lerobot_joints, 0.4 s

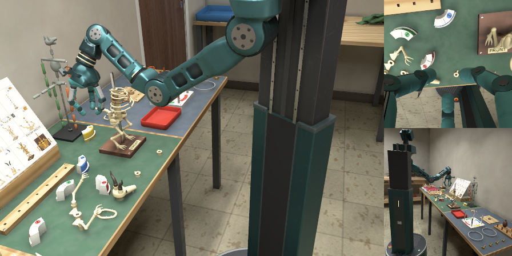R joints 69 48 81 37 -105 134, 332 -473 1043, 0 0 -100, -100 9 0, 37, tips 0 -27 152, 23 13 153, -23 13 153. Torso joints 705. Base. Camera 753 608 1592, -53 -68 -50, -77 63 -4
{"j1.pos": 68.8, "j2.pos": 47.8, "j3.pos": 81.2, "j4.pos": 36.8, "j5.pos": -105.2, "j6.pos": 134.1, "grip.pos": 25, "thumb_x.pos": 0.0, "thumb_y.pos": -27.0, "thumb_z.pos": 152.3, "index_x.pos": 23.1, "index_y.pos": 13.3, "index_z.pos": 152.9, "middle_x.pos": -23.0, "middle_y.pos": 13.3, "middle_z.pos": 152.6, "t1.pos": 705.0, "forward.pos": 0.0, "left.pos": 0.0, "turn_left.pos": 0.0}

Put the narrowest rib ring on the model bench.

{"j1.pos": 77.4, "j2.pos": 59.9, "j3.pos": 68.1, "j4.pos": 41.1, "j5.pos": -110.1, "j6.pos": 125.8, "grip.pos": 25, "thumb_x.pos": 0.0, "thumb_y.pos": -27.1, "thumb_z.pos": 152.3, "index_x.pos": 22.5, "index_y.pos": 13.2, "index_z.pos": 152.8, "middle_x.pos": -22.6, "middle_y.pos": 12.8, "middle_z.pos": 152.6, "t1.pos": 705.0, "forward.pos": 0.0, "left.pos": 0.0, "turn_left.pos": 0.0}
